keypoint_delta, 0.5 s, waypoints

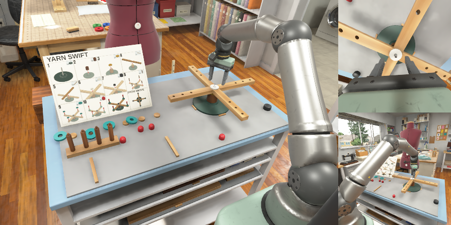R 256 566 975, 0 100 -1, -82 0 58, 58. Base. Camera 714, 3 62 78, 100 -5 0

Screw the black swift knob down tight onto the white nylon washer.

R573505493514499540486499462 B500500500
